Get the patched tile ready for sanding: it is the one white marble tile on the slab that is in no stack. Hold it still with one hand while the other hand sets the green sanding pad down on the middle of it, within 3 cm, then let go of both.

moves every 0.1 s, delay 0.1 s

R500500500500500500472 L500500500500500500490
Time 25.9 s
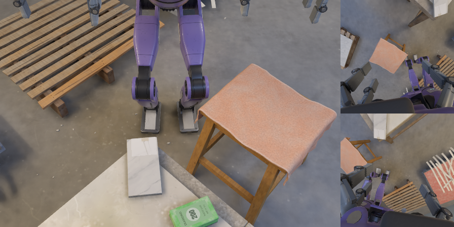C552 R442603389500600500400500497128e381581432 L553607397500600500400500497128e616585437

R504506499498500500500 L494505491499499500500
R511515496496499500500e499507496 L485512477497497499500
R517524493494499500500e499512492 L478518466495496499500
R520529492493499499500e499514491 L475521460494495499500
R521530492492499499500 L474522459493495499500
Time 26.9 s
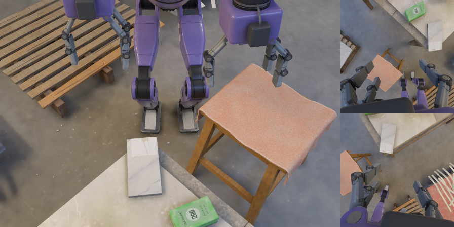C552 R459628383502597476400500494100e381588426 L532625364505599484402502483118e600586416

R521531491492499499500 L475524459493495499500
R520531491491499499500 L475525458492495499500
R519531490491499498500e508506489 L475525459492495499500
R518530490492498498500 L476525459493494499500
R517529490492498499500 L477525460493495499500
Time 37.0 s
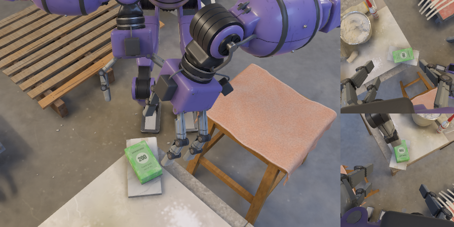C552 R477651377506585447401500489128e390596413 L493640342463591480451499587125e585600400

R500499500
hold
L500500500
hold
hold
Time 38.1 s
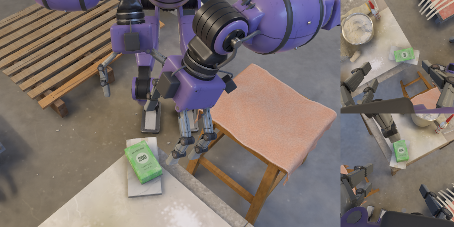C552 R477650378506585447401500489128e389595414 L494639341464591480451499587128e584599401

done
